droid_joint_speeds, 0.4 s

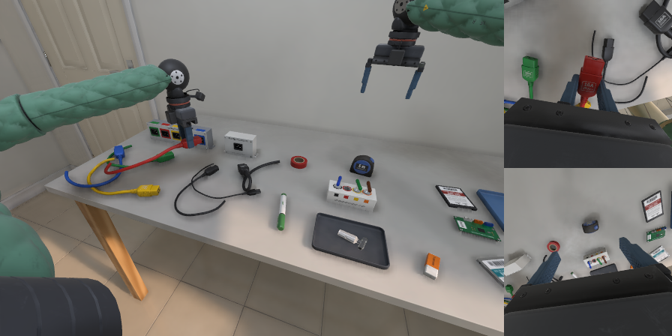R joints 110 11 -95 62 -72 98 -128, 918 66 283, 0 0 -100, 0 -100 0, 110. L joints 123 88 -112 115 99 -98 9, 587 581 119, -2 -7 -100, -32 -95 7, 33. Torso joints 508. Camera 137 52 466, 70 43 -56, 52 -85 0

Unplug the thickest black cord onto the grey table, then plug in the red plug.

[0.00, 0.00, 0.00, 0.00, 0.00, 0.00, 0.00, 0.00, 0.02, -0.19, -0.03, -0.06, 0.03, 0.06, 0.44, 1.00, 0.000]
